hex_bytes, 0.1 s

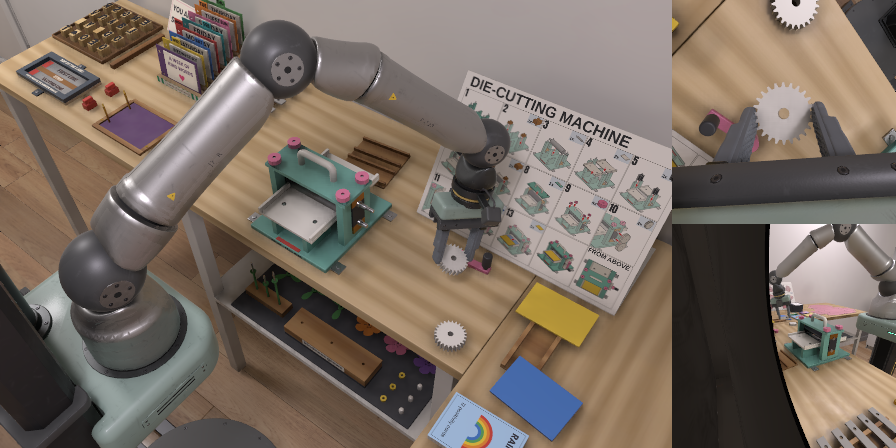R 165 891 723, -16 96 -21, -95 -21 -22, 50. Camera 981, -4 74 67, 100 5 0

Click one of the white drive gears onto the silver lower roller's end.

76C85D8397A06A9702A2C
